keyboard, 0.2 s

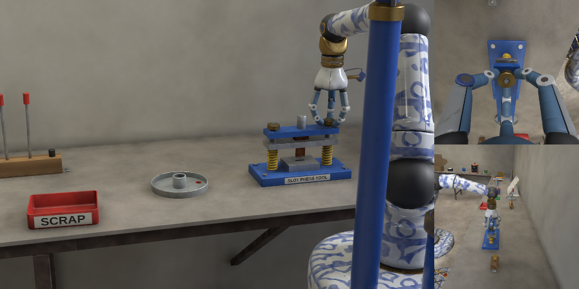R 307 501 1720, 0 100 0, -25 0 -97, 29, tips 0 -23 146, 19 12 147, -19 11 147. Base. Camera 657, 0 32 95, 100 0 0

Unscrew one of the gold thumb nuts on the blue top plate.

> e3 z2 thumb 0 -2 -1 index 2 1 0 middle -2 1 0
